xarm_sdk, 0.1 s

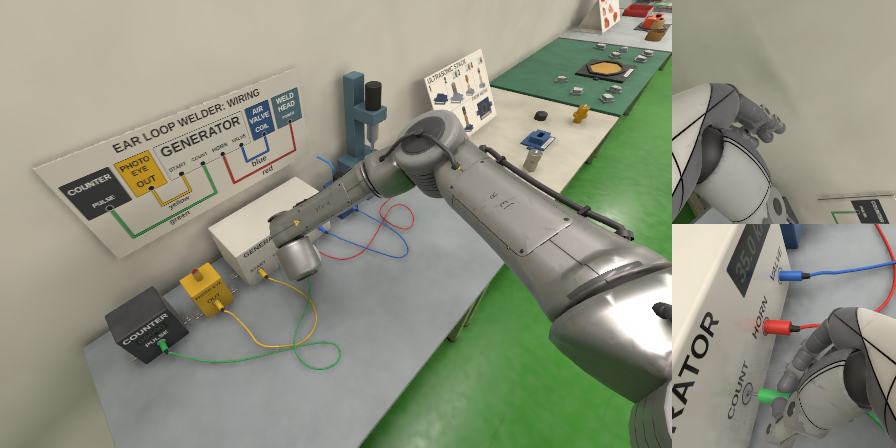R 739 -279 40, 66 30 -69, -1 -91 -40, 0, tips 18 41 123, 20 62 123, 7 49 67, -11 47 60. L 535 385 475, 62 -77 -14, -66 -61 44, 104, tips 9 10 133, 25 -112 135, 6 -113 135, -11 -113 131. Base. Camera 243 -51 704, 54 -45 -71, -70 -72 -7
right.set_servo_cartesian([739.0, -279.1, 40.1, -149.7, -36.6, -19.9])
right.set_gripper_position(0)
right.move_thumb(18.0, 40.9, 122.6)
right.move_index(19.7, 61.7, 123.5)
right.move_middle(6.9, 48.8, 67.4)
right.move_ring(-11.3, 46.6, 60.0)
left.set_servo_cartesian([534.7, 385.0, 475.2, 107.2, -62.6, 23.5])
left.set_gripper_position(850)
left.move_thumb(8.8, 9.9, 133.1)
left.move_index(24.9, -112.5, 134.8)
left.move_middle(6.5, -112.6, 135.3)
left.move_ring(-11.4, -113.3, 131.3)
base.move(0.0, 0.0, 0.0)

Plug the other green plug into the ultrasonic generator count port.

right.set_servo_cartesian([743.1, -278.4, 39.6, -149.6, -36.6, -20.0])
right.set_gripper_position(1)
right.move_thumb(20.0, 56.9, 115.6)
right.move_index(21.9, 47.8, 116.1)
right.move_middle(7.0, 48.0, 67.6)
right.move_ring(-11.4, 46.6, 60.0)
left.set_servo_cartesian([534.5, 385.0, 475.3, 107.3, -62.7, 23.4])
base.move(0.0, 0.2, 0.0)
